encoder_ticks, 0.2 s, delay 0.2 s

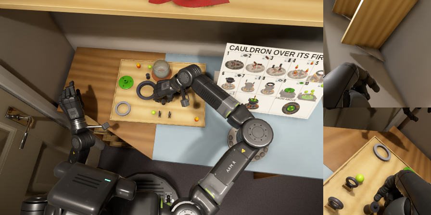R joints 105 46 -96 91 123 -64 -53, 512 -147 37, 0 -1 -100, 0 100 -1, 16, tips 15 25 124, 15 69 126, 7 43 74, -10 40 66, -21 39 59. L joints 17 14 -21 134 -58 -47 52, 522 213 153, 94 26 -24, -23 -9 -97, 22, tips 15 -21 124, 15 -72 125, 7 -43 74, -10 -40 66, -22 -39 60. Torso joints 186. Base. Camera 120 -179 927, 37 4 -93, 1 -100 -4
3244,2574,957,3078,3444,1318,1446,16,15,25,124,15,69,126,7,43,74,-10,40,66,-21,39,59,2243,2211,1811,3568,1383,1510,2645,22,15,-21,124,15,-72,125,7,-43,74,-10,-40,66,-22,-39,60,186,0,0,2048

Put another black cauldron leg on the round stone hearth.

3239,2576,953,3082,3442,1326,1443,15,15,26,124,15,67,126,7,43,74,-10,40,65,-21,39,60,2243,2211,1811,3567,1382,1510,2646,22,15,-22,124,15,-72,125,7,-43,74,-10,-40,65,-21,-39,59,186,0,0,2048
